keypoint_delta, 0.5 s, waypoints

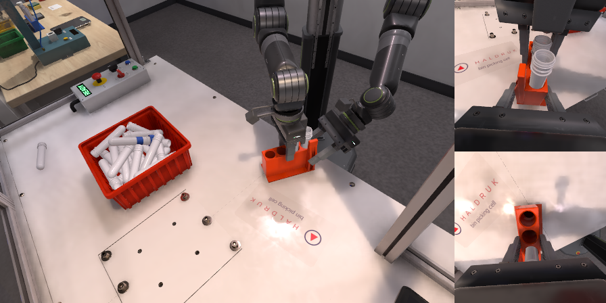R 88 550 478, 0 100 0, -24 0 97, 38. L 151 574 484, -79 58 -19, -23 0 97, 54. Camera 1477, -10 74 66, 99 14 0

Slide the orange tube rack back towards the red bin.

R499500501499501510503501491 L501499499502501488498500508
